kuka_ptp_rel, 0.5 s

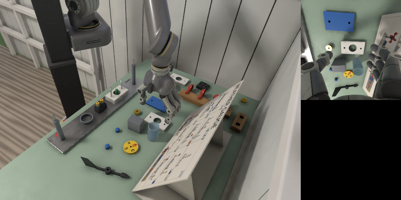R joints 50 41 -35 104 18 53 -55, 183 -527 88, 0 0 -100, 50 -87 0, 109, tips 0 -68 176, 30 65 178, 0 65 178, -30 66 178. Torso joints 759. Base. Camera -125 -1028 665, 36 64 -68, 89 -45 4

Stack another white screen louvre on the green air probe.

PTP_REL {A1 0.93, A2 2.61, A3 1.48, A4 -0.85, A5 2.17, A6 -2.50, A7 -0.06}
GRIP(109.6)
